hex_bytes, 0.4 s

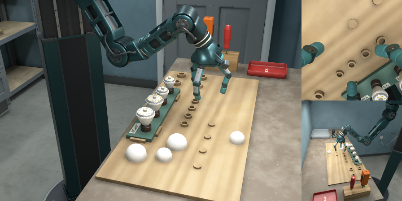R 161 521 1047, -1 100 1, -100 -1 4, 87, tips 0 -57 152, 43 25 153, -41 24 152. Base. Camera 642, -1 47 88, 100 3 0

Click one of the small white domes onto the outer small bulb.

BE75408D9802800A709238008A88007B67D58018357DD801800800800
